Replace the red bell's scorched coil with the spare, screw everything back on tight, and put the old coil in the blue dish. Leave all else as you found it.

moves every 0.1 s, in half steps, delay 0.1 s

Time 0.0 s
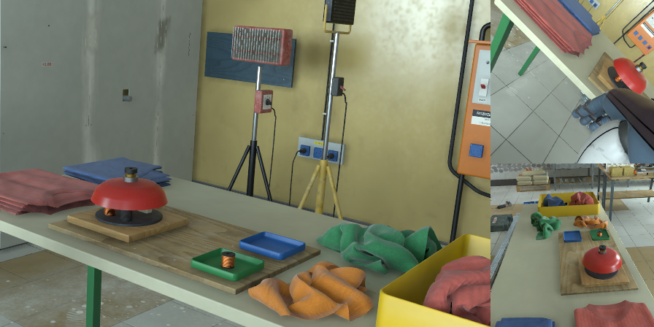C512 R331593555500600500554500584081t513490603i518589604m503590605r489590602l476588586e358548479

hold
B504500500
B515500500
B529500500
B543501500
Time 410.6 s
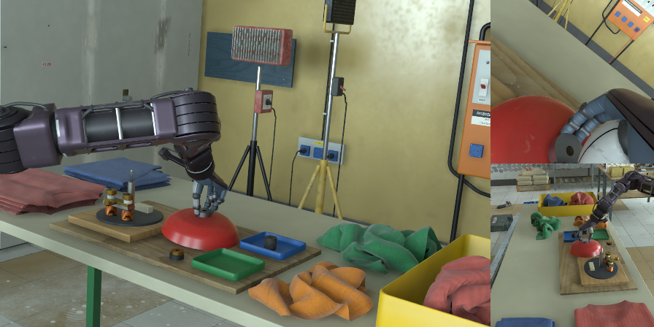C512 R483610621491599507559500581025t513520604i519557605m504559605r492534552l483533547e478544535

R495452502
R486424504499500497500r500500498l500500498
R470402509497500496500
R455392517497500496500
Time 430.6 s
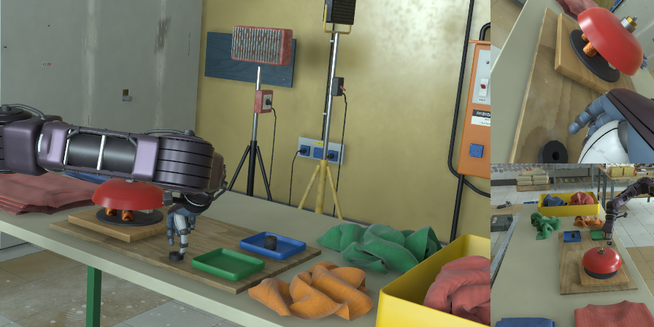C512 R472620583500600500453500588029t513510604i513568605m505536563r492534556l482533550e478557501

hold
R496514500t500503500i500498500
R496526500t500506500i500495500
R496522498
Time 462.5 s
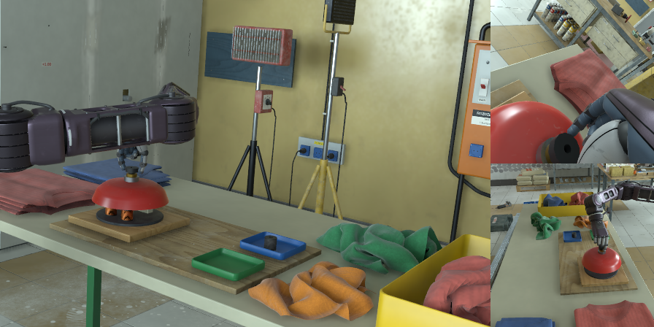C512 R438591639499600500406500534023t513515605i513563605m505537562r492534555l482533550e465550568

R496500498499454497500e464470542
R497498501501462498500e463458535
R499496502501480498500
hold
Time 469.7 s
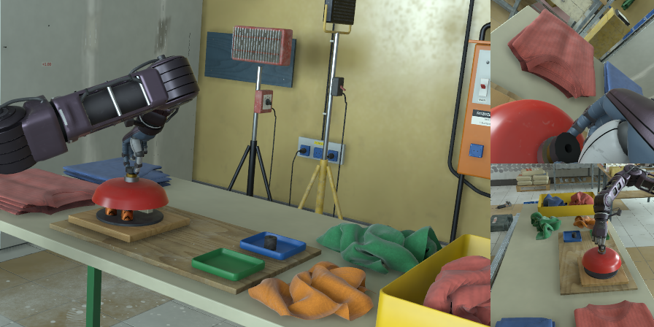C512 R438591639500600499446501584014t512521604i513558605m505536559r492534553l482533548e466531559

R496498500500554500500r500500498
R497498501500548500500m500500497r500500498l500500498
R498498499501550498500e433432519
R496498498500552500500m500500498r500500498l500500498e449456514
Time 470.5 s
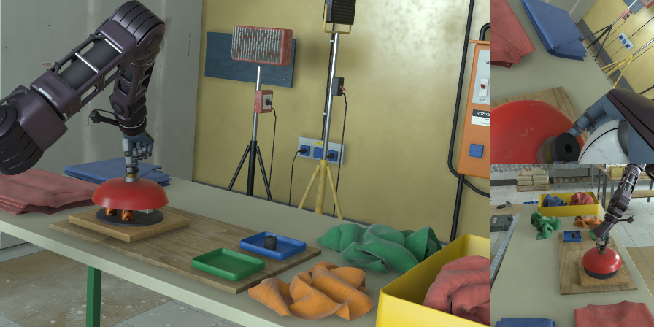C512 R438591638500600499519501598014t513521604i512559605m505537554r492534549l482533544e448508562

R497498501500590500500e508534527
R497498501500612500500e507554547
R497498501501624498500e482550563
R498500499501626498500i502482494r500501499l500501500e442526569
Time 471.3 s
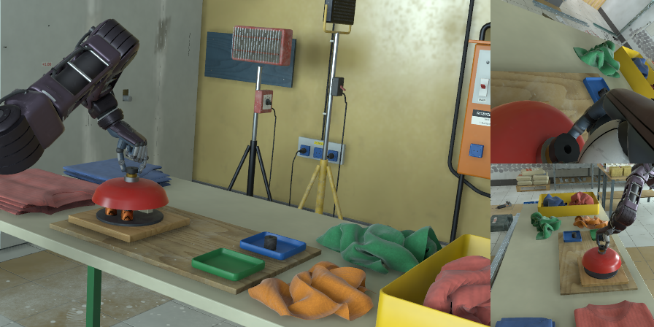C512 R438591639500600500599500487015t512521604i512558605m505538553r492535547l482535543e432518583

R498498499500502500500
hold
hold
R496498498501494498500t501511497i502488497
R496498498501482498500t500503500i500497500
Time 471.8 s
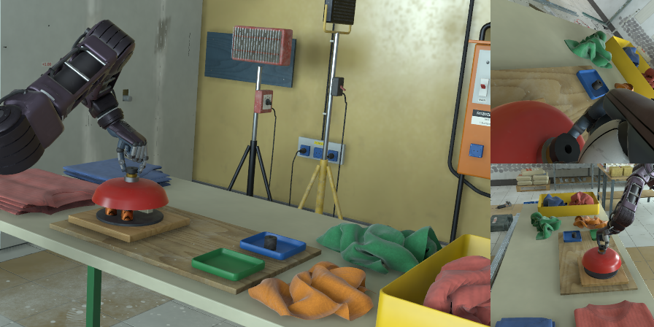C512 R438591639500600500599500486015t513520604i512558605m505538553r492535547l482535543e432518583

R498498499500448500500t500498500i500501500
R498498499500412500500t499496500i500503500e556480455
R496500498500394500500t499495500i500504500e588500443
R496500498500392500500e607526437
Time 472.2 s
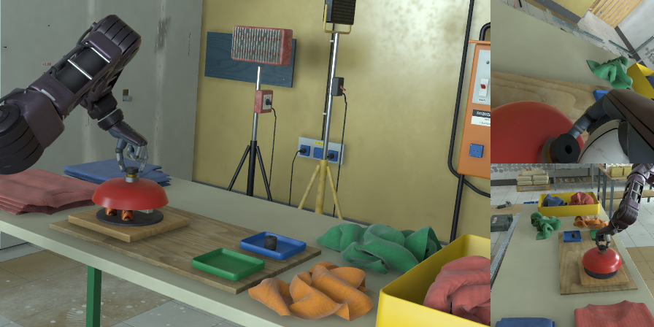C512 R438591639501600500595499531019t513518605i512561605m505538553r492535547l482535543e442515575

R500500500500392500500t500498500
R500498500500390500500m500500501r500500501l500499501
R498498499499390502500m500499505r500500503l500500502e565524438
R498500499499394502500m500500505r500499503l500499503
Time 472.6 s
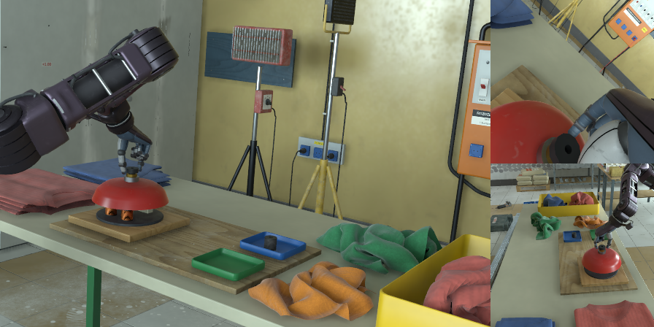C512 R438591639501600500554500584023t512515605i512563606m505538553r492535548l482535543e456520565

R498500499500400500500m500500505r500499506l501498503
R499498502502408501500i501500500m500500505l501498504e546564475
R499498502500412500500e543586487
R500500500500408500500l500500503
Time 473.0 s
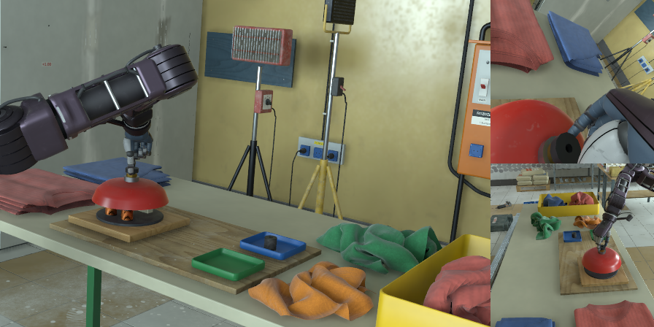C512 R438591639501600500478500598022t512515605i512563606m505537560r492534554l482533548e469533556

R500502500500406500500m500500501r500500501
R497502501500400500500m500500501
R496500500500398500500
R496498500500416500500e470528552
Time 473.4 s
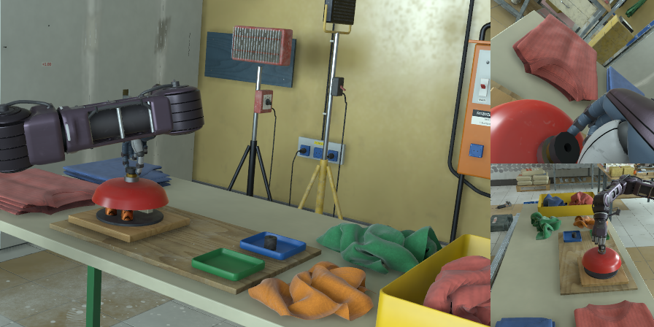C512 R438591639501600499428501569022t512515605i513563606m505537562r492534555l482533550e470545560

R496498498500438500500
R496498498500448500500e468496542
R496502498500450500500e462470541
R497500501501464498500e465456531
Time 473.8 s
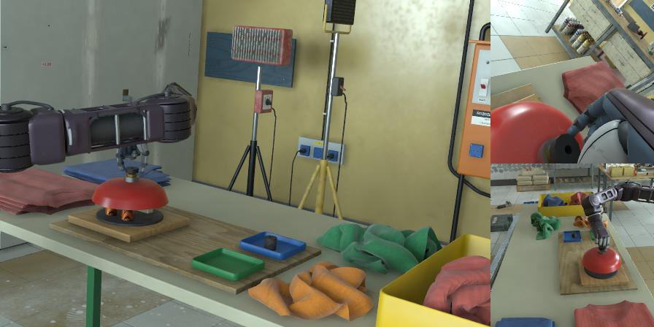C512 R438591638499600500403500525022t512515605i513563606m505537562r492534555l482533550e464549570

hold
R500498500501496498500
hold
hold
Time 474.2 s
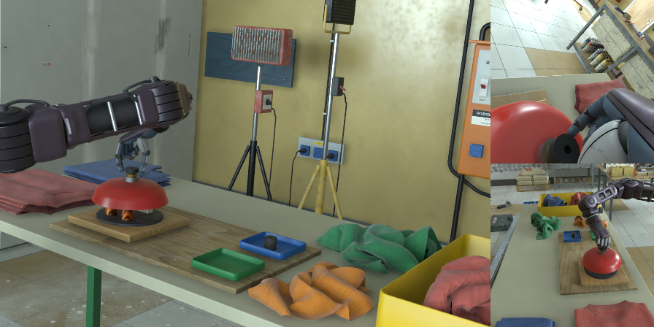C512 R438591639500600500400500509022t512515605i513563606m505537562r492534555l482533550e459544574

Rt500501500i500498500
R496498498498502499500t500505500i500495500
R496498498498504499500i500495500
R498498499500508500500t500505500i500494500
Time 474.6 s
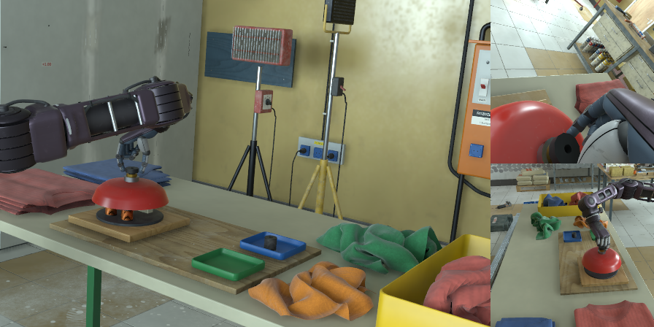C512 R438591639500600499400500509018t513517605i513560606m505537562r492534555l482533550e459544574

R498500499500510500500t500502500i500499500
R498500499501516498500t501506499i501493498m500500499
R498500499501528498500t502513497i502486496m500500497r500500498l500500498
R498498499501562498500t502518495i502481494e532470449
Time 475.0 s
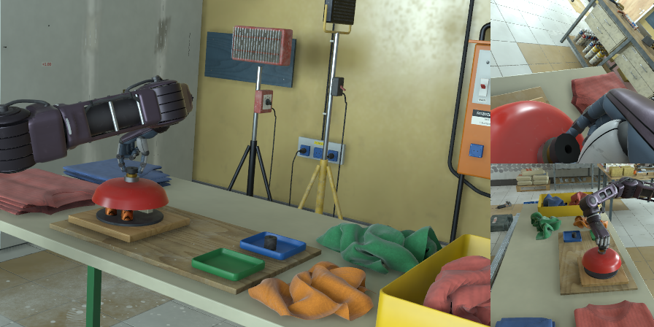C512 R438591639501600500403501522015t512520604i513558605m505537561r492534555l482533549e462542571

R498498499500598500500m500500497r500500497l501500498
R498498499502618501500m500500497l501500498e518420433
R497498501502618501500r500500498
R496498500502592501500m500500497r500500498l500500498
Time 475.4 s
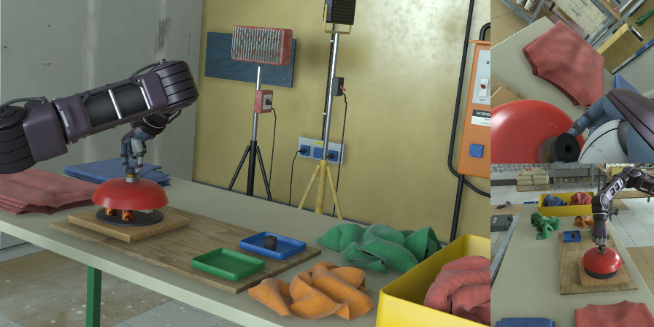C512 R438592639501600499445501583014t512521604i513558605m506537557r492534552l483533547e464527559

R496498500502564501500
R498498499500550500500t503517495m500500497r500500498l500500498
R498498499501546498500e442440514
R498498499501546498500m500500498r499500498l500501498e459462509
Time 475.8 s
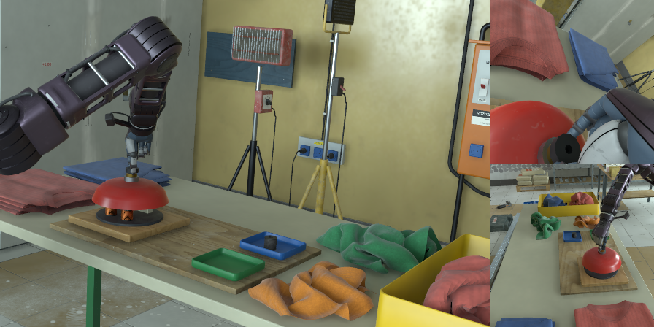C512 R438592639500600500478500598014t512521604i513558605m506537555r492534550l482533545e456515560

R498498499500548500500e473478508
R498498499500556500500e476484510
R498498499500560500500m500501499r500501499l500501499e484494512
R498498499501562498500e498508512
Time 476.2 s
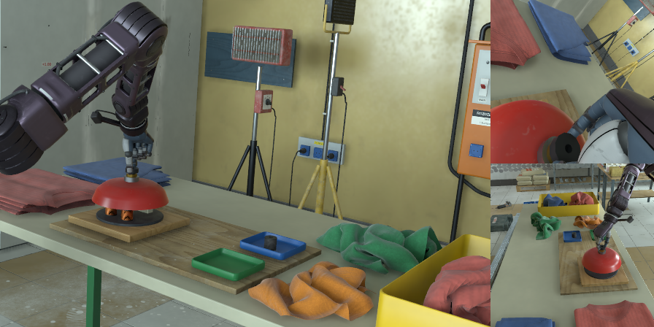C512 R438592639500600500519500598014t513521604i512558605m506537553r491534548l482534543e449509563

R497498501500576500500e509528521
R497498501500600500500e510548537
R498498499502618501500t501517495r500501499e493554555
R498498499501622498500e453530566
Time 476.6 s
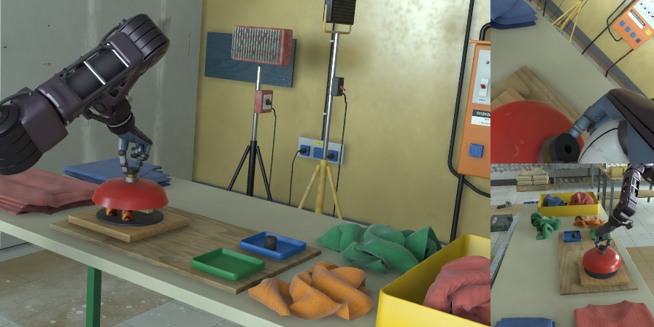C512 R438592639500600500575500566015t513520604i513557605m506538553r492535548l482535543e449517570

R496500498499624497500e416506571
R496498498499622497500e398498568
R496498498501592498500e415498548
R496498498501544498500
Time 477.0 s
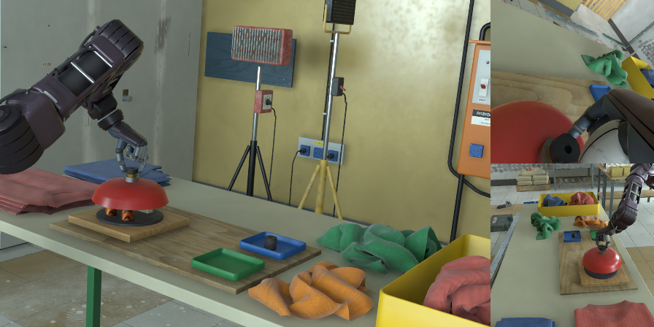C512 R438592639501600499600499496015t512520604i513557605m506538553r492536547l482535543e436518580

hold
R496498498500500500500
Rt502516496
R496498498500496500500t501508498i501491498
R496498498502488501500t500499500i500501500
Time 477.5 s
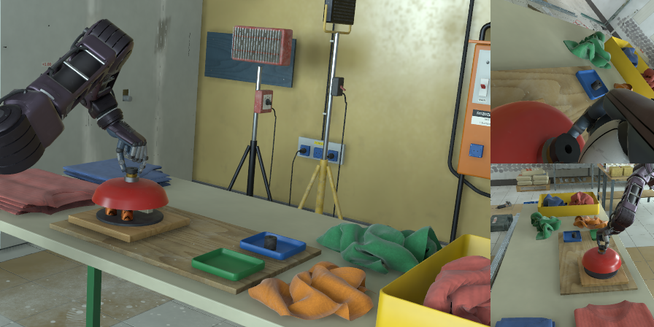C512 R438592639501600500599499485015t512521604i513558605m506538553r492536547l482535543e431518583

R498498499501462503500t500497500i500502500
R498498499499426502500t499495500i500504500e550484461
R498498499500400500500e579492447
R498500499500390500500e604518438
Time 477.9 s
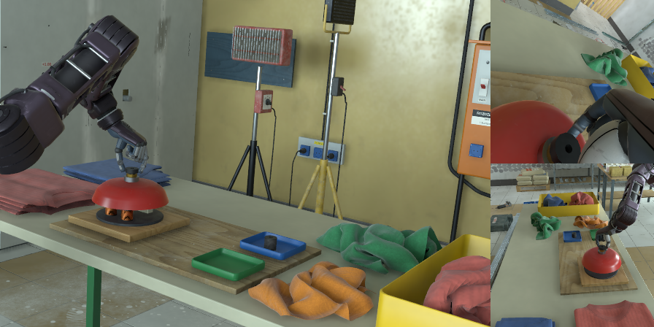C512 R438592639500600500599500513019t512518604i512561605m506538553r492536547l482535543e436516579

R498500499500390500500t500499500m500499502r500500501l500500501
R500500500502390501500m500499506r500497503l501498502
R498498499502392501500t501500500m500499507r500499505l500498504
R497498496500392500500m500499506r500499503l500499503
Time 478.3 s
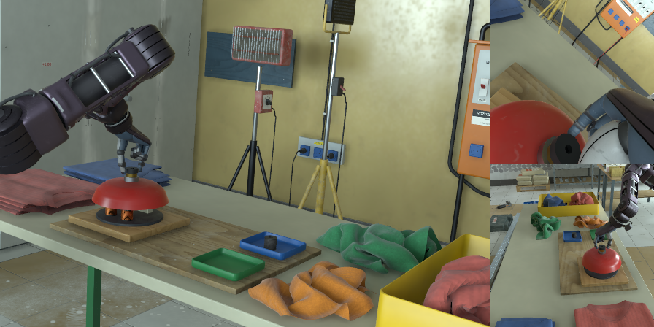C512 R438592639500600500553500585022t512516604i512563605m506537556r492534549l482534544e458521563

R498500499500396500500m500500504r500500502l500500502
R499498502502408501500r500501503l500501503
R499500502502414501500e542572482
R500500500500414500500m500500501
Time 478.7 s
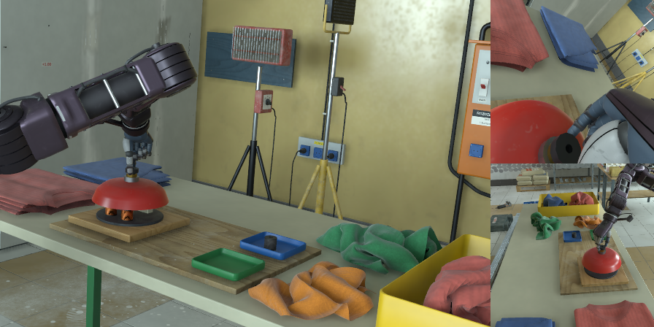C512 R438591639500600500485500599022t512516604i512563605m506536561r492534553l482533548e468531556

R501502498498410499500r500500501l500500501
R498500499500402500500
R496500500500396500500r500499501
R496500500502406501500r500499501l501499501
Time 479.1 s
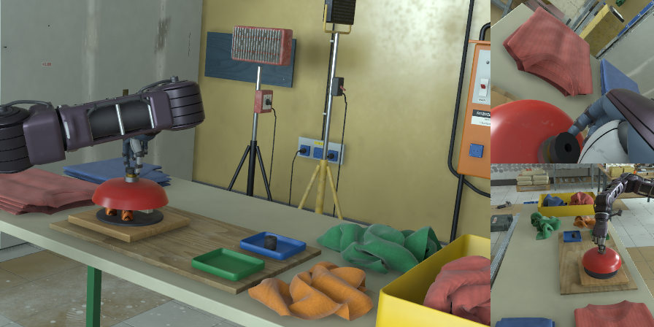C512 R438591638500600499434501575022t512516604i512563605m506536562r492535554l482534549e470543559

R496500500502428501500e471520550
R498498499501444498500
R498498499499452497500e467488541
R496500498498456499500e461462538
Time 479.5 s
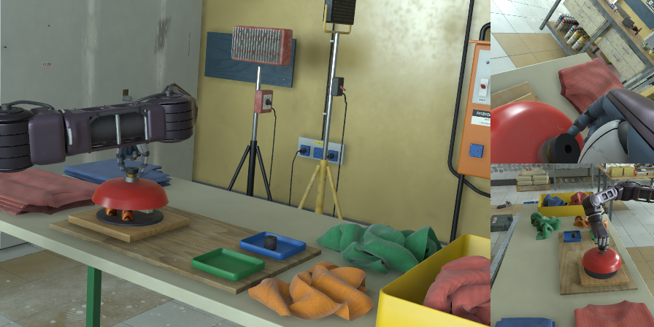C512 R438591639499600500404499529022t512516604i512563605m506536562r492534555l482533550e465549569

R497498501501472498500e471460525
hold
hold
hold
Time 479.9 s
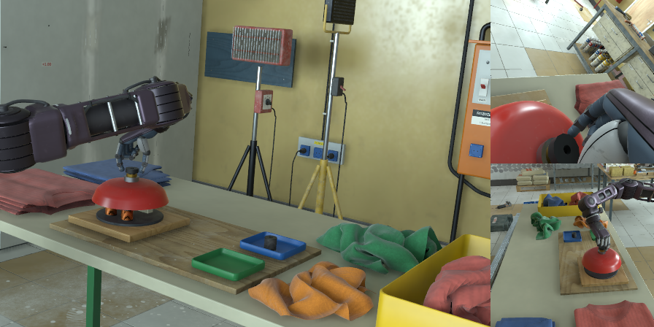C512 R438591639500600500400500509022t512516604i512563605m506536562r492534555l482533550e459544574

Rt500504501i500494500
R496500498500504500500
R496500498500508500500t500504500i500494500
R498498499498510499500t500505500i500496500
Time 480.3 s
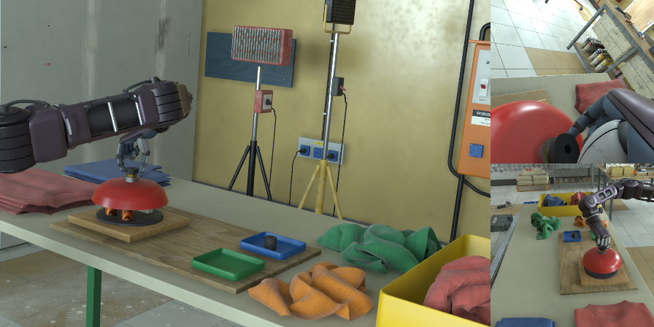C512 R438592639500600500400500510017t513518605i512559606m506536562r492534555l482533550e459544574

R498498499498514499500t501507498i501493498
R498500499500524500500t502518495i503482494m500500498r500500498l500500498
R498500499501546498500t504528490i505472489m500500497e526480464
R498498499501564498500t504529489i505471488r500500497
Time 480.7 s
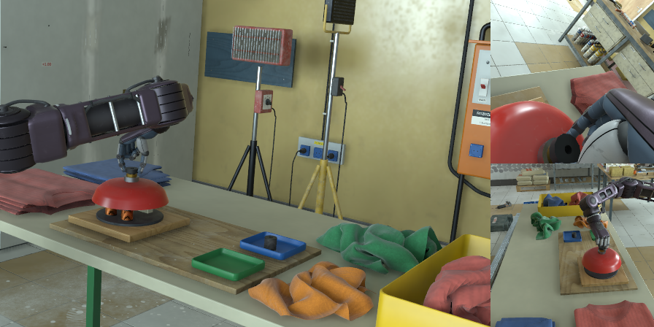C512 R438592639500600499402500521015t512520604i513558605m506536562r492534555l482533550e462543571

R498498499502576501500m500500497l501500498e526458448
R500498500502578501500m500500497r500500498
R498498499500578500500r500500498l501500498e507454461
R498498499500578500500m500500497r500500498l500500498
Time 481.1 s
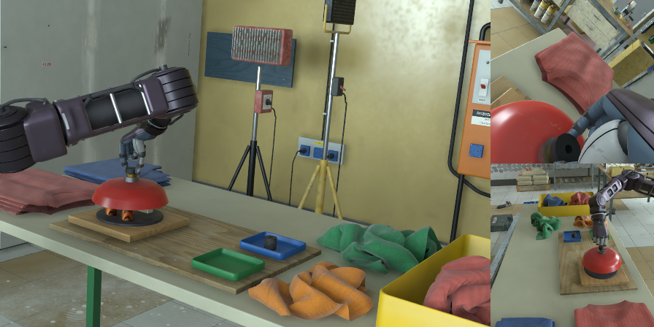C512 R438592639500600500429500570013t512521604i512557605m506536557r492534552l483533547e467533560

R500498500500580500500e483436482
R498498499501578498500m500500497r500500498l500500498e466428495
R497498501501574498500e444420511
R498498499500572500500e427418522
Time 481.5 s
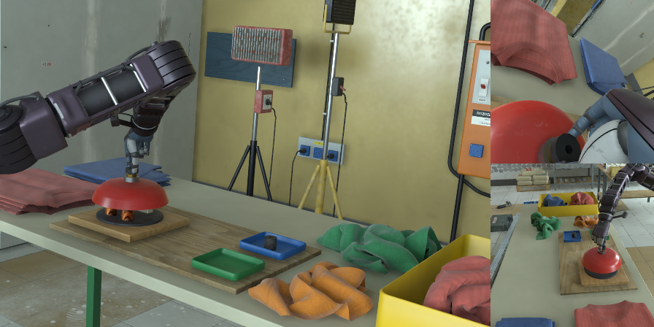C512 R438592638500600500476500597013t510521604i512558605m506536554r492533550l482533545e460518559

R500496500500558500500t508528489m500501499r500501498l500501499e441442521
R503496499500542500500
R503498499500532500500e487492507
R499498497500494500500t511528489r499501499l500501499e504504497
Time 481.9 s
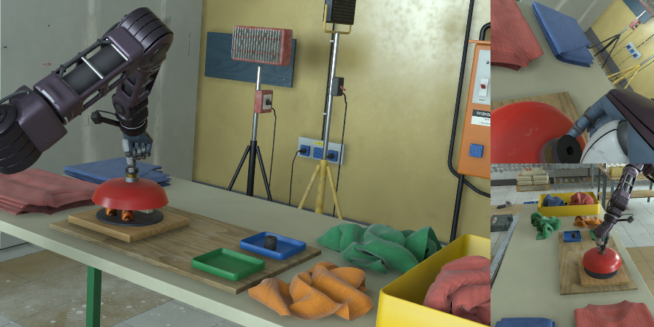C512 R437592639500600500509500600014t507521604i512557605m506537553r492534548l482534544e452511561

Re507504495
hold
hold
Rt510528489r500501500l500501500
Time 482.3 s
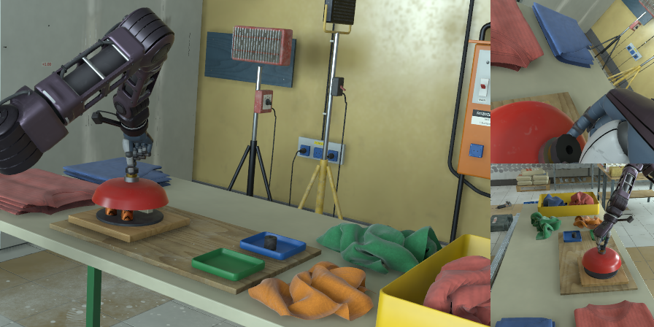C512 R438592639500600500505500600014t509521604i512557605m506537553r491535547l482535543e453511561

Rt507521494i503479493
Rt502506499i501494499l500499500e505504498
Rt500499500i500501500r500499500l500499500
Rt500497500i500503500e508508498
Rt501494500i500505500
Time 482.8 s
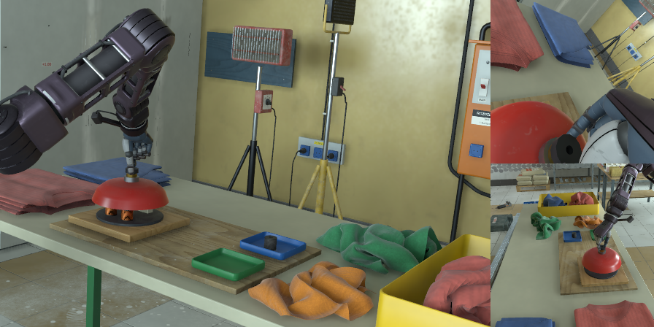C512 R438592639500600500505500600016t509520604i513559606m506537553r491536547l482534543e453512561

Rt503481499i500517499m500499504r500499503l500500501
Rt503473500i501531497m500499506l501499504
Rt503476499i501524498m500499507r500499506
Ri501512499m500500505
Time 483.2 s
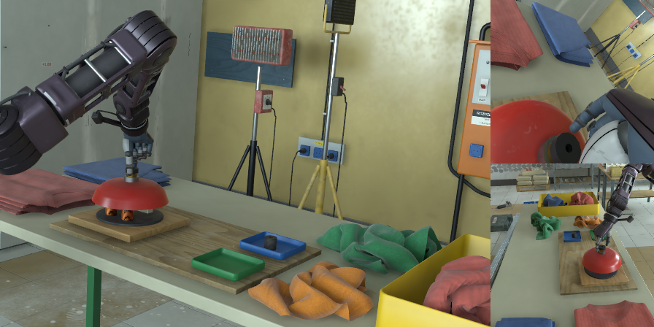C512 R438592638500600500506500600040t511504605i512577606m506536556r492534549l481534544e454512560

Rt501496499m499500504
Rr500500503l500500501
Rr500500502l500500501
Rl500500501
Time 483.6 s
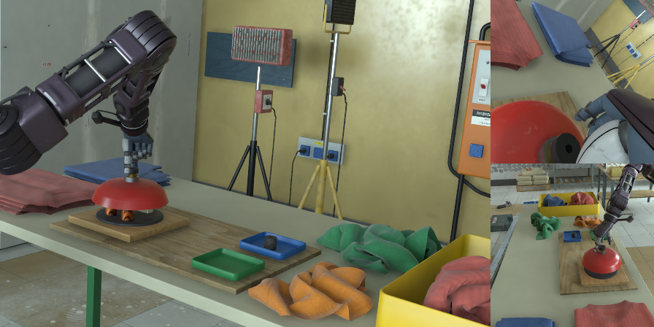C512 R438592638500600500506500600059t513490603i513587605m505536562r492533554l482533547e454512560

Rl500500501
Rl500500501
Rl500500501
Rl500500501
hold
hold
Rl501500501
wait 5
R497498501
R497494501e511508497
R496486500e514508491
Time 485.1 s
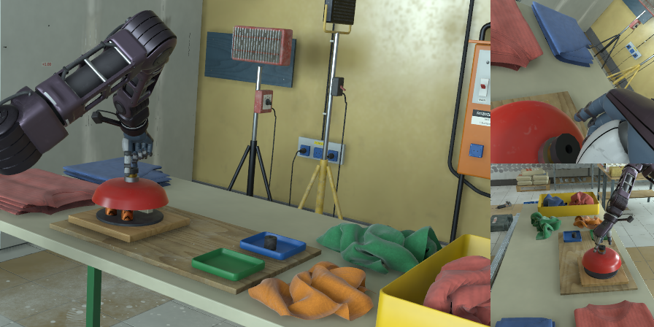C512 R438591639500600500506500600059t513490604i513587605m505536562r492533555l482533550e455513560

R496476495e514504487
R489464487e512496477
R479454475e517494468
R465442456e523494453
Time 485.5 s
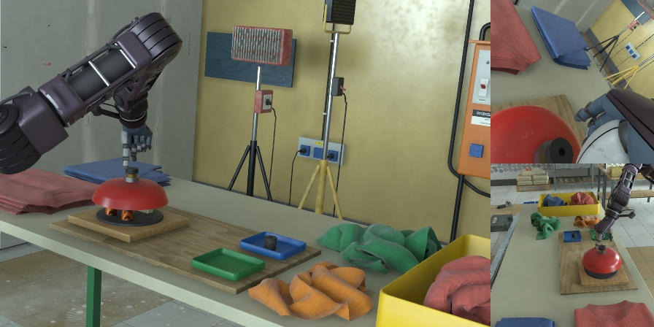C512 R436584636500600500506500600059t513490604i513587605m505536562r492533555l482533550e458513556

R456432442e518486446
R452436438
R453446443
R464466458
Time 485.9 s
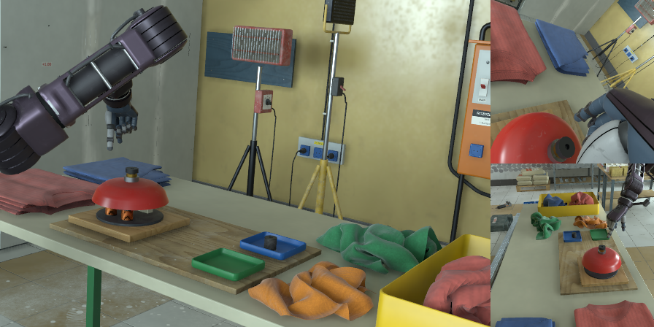C512 R428573626500600500506500600059t513490604i513587605m505536562r492533555l482533550e460510548

R475486471
R487496486
hold
R497500501
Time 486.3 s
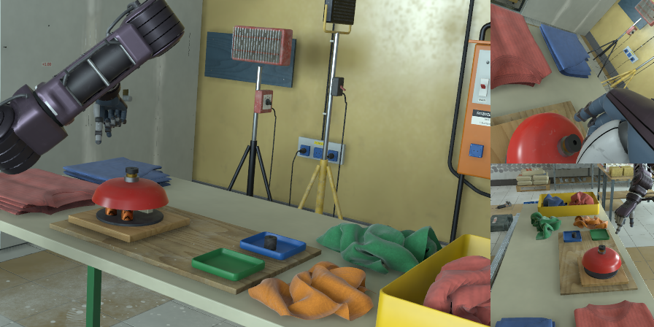C512 R424570620500600500506500600059t513490604i513587605m505536562r492533555l482533550e459506543

hold
hold
hold
hold
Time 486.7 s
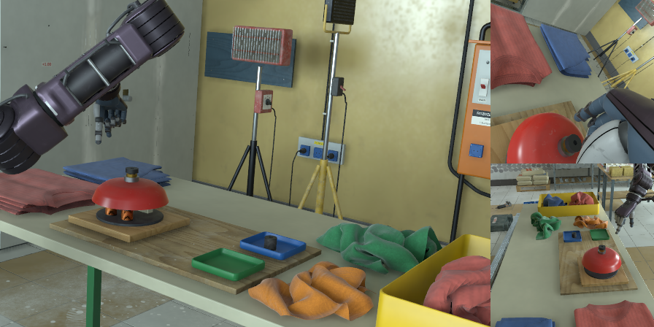C512 R424570620500600500506500600059t513490604i513587605m505536562r492533555l482533550e459507543

hold
hold
hold
hold
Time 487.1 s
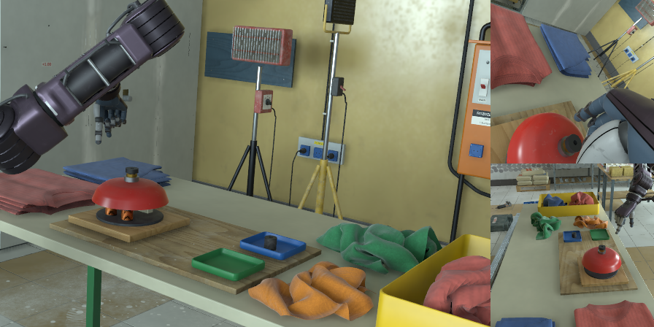C512 R424570620500600500506500600059t513490604i513587605m505536562r492533555l482533550e459507543

done
